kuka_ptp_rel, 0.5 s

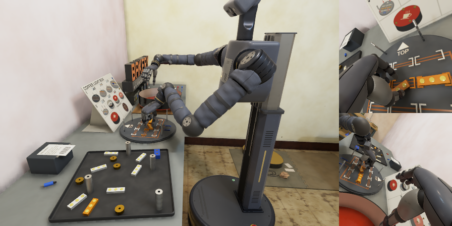R joints 52 73 -51 83 139 -67 -76, 525 -346 208, 15 41 -90, 30 85 44, 96, tips 15 -12 123, 21 106 124, 4 106 125, -13 107 122, -28 104 102. L joints 42 4 -64 95 2 -103 77, 514 -35 42, 2 0 -100, -96 -27 -2, 15, tips 15 -26 125, 15 -67 126, 6 -43 74, -10 -40 66, -21 -39 59. Torso joints 651. Base. Camera 399 966 504, 0 -93 -37, -100 0 0

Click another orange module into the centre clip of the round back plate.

R: PTP_REL {A1 0.02, A2 -0.09, A3 -0.02, A4 -0.15, A5 -0.02, A6 -0.06, A7 -0.03}
L: PTP_REL {A1 -1.25, A2 -1.15, A3 -0.09, A4 -2.20, A5 -2.07, A6 -0.51, A7 3.05}
L: GRIP(5.0)
L: SET_thumb({thumb_x 0.5, thumb_y -8.9, thumb_z -0.3})
L: SET_index({index_x 0.4, index_y 7.4, index_z 0.1})
